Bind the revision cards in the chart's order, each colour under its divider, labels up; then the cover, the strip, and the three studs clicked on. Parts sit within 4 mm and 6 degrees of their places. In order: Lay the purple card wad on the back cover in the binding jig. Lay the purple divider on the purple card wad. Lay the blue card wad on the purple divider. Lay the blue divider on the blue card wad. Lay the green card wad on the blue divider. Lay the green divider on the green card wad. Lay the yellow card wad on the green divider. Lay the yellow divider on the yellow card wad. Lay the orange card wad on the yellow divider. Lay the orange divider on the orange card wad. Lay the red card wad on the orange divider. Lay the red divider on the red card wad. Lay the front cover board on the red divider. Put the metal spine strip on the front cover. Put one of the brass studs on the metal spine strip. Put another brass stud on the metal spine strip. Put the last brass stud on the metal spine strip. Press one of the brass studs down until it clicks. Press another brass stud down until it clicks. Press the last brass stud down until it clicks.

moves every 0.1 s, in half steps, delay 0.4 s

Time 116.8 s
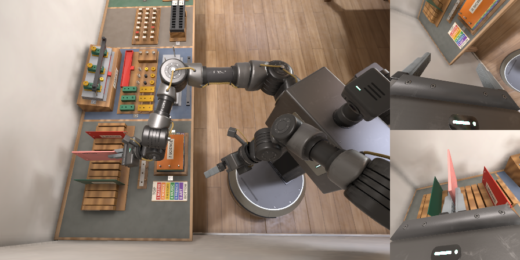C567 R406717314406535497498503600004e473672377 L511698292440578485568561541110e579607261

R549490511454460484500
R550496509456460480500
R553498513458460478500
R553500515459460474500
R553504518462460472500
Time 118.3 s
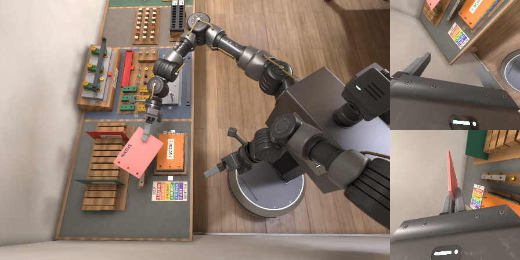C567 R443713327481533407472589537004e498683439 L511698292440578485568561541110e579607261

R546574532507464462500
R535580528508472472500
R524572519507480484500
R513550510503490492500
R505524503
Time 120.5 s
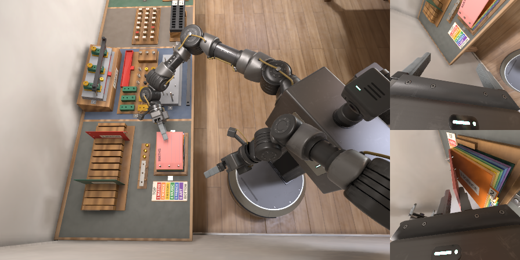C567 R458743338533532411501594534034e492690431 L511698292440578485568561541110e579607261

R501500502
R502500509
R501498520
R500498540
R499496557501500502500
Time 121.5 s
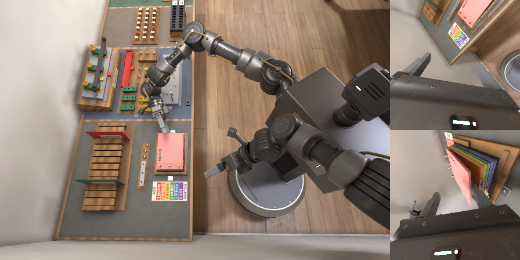C567 R458742347532533411500594535074e495688436 L511698292440578485568561541110e579607261

R446456480515532545473
R442466481518532545500
R439470484518532545500
R439474487519532544500
R437476488521532543500
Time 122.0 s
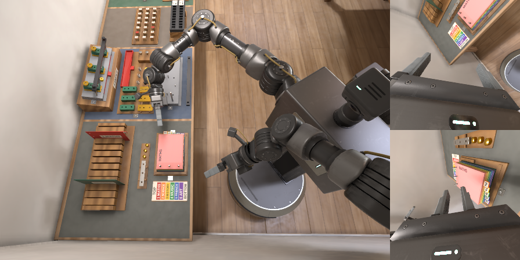C567 R449730349502547412481587546014e504683445 L511698292440578485568561541110e579607261

R437478491524532540500
R435480492527532540500
R437482494528534539500e472482471 Le501500502
R438484495528534536500
R438486498530536535500
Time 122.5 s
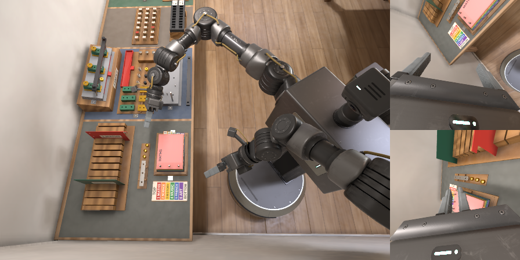C567 R434724346462554425468568566014e503681445 L511698292440578485568561541110e579607261

R439494500533534532500
R438500501534534534500
R438506501535536531500
R438514501535536531500
R438520501535536531500
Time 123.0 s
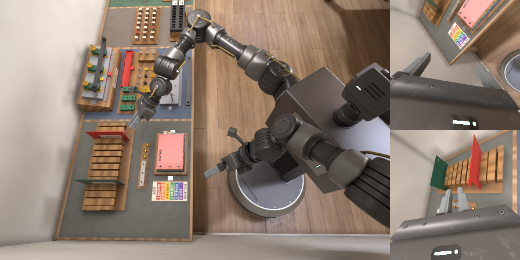C567 R420721345429553454473540587014e494677435 L511698292440578485568561541110e579607261

R442530503532532528500e452504407
R449534502527526522500
R463536503519518513500
R477530501511510506500
R490518501
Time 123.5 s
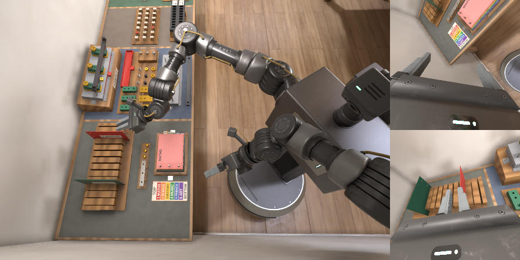C567 R405724346409540490493509599014e482676416 L511698292440578485568561541110e579607261

R496508501501502502500
hold
hold
hold
R502512499
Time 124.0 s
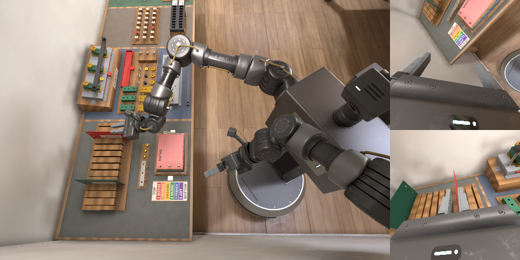C567 R399730346406534501501500600014e478678407 L511698292440578485568561541110e579607261

R500526500
R501550502
R501564502
R501570502
R500566500
R502548499
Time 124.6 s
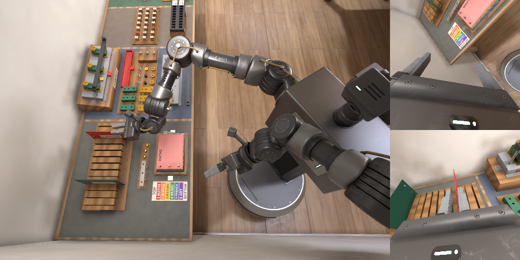C567 R399733346406534501501500600014e478680406 L511698292440578485568561541110e579607261

R502532499500500500485
R502514499
hold
hold
hold
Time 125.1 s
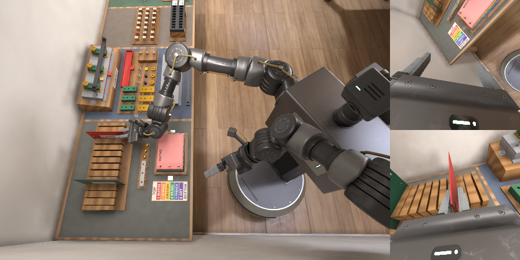C567 R399747346406534501501499600014e477685402 L511698292440578485568561541110e579607261

hold
R500496500
R503482500
R504462499e502484511
R510426499e507472520
R516394500
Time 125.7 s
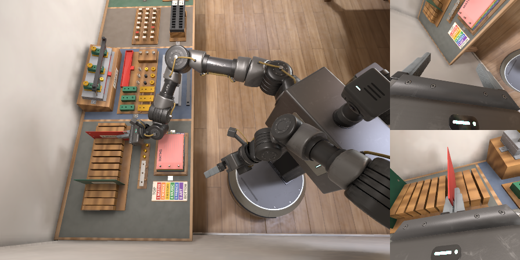C567 R399749346406534501501499600001e477685402 L511698292440578485568561541110e579607261

R526370499497500500500
R534364500496498498500
R546376495485488497500
R552400493473476497500
R555434490462468493500
